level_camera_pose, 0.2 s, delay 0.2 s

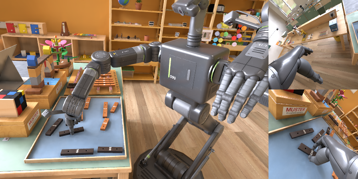R -267 564 668, 0 100 0, -43 0 90, 11, tips 15 28 125, 15 64 126, 6 44 74, -10 40 66, -21 39 59. L 227 184 333, 0 100 0, 76 0 65, 96, tips 15 12 123, 21 -106 124, 4 -106 125, -13 -107 122, -28 -104 102. Base. Camera 586, 3 44 90, 100 -7 0
R433641417500600500457500590011t500500500i500500500m500500500r500500500l500500500 L557546333500600500576500565096t500500500i500500500m500500500r500500500l500500500 B500500500

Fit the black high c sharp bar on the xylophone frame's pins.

R433640417501600500457500590000t500507498i501492497m500500497r500500497l500500497
